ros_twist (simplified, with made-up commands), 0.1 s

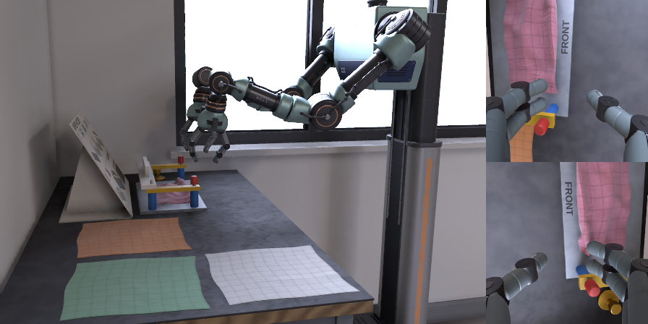R 632 -91 144, 14 21 -97, 99 2 15, 43, tips 0 -31 146, 12 30 147, -12 29 147. L 628 91 144, 15 -20 -97, -99 -2 -15, 44, tips 0 31 146, 12 -29 147, -12 -30 146. Base. Camera 845 1581 426, -21 -96 -19, -98 22 1

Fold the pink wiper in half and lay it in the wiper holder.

right_twist: {linear: {x: 0.045, y: 0.007, z: -0.059}, angular: {x: -0.04, y: -0.02, z: 0.00}}
right_gripper: {position: 0.044}
right_thumb: {thumb_x: 0.000, thumb_y: 0.000, thumb_z: 0.000}
right_index: {index_x: 0.000, index_y: 0.000, index_z: 0.000}
right_middle: {middle_x: 0.000, middle_y: 0.000, middle_z: 0.000}
left_twist: {linear: {x: 0.044, y: -0.006, z: -0.067}, angular: {x: 0.02, y: -0.03, z: 0.00}}
left_gripper: {position: 0.044}
left_thumb: {thumb_x: 0.000, thumb_y: 0.000, thumb_z: 0.000}
left_index: {index_x: 0.000, index_y: 0.000, index_z: 0.000}
left_middle: {middle_x: 0.000, middle_y: 0.000, middle_z: 0.000}
cmd_vel: {linear: {x: 0.000, y: 0.000}, angular: {z: 0.00}}
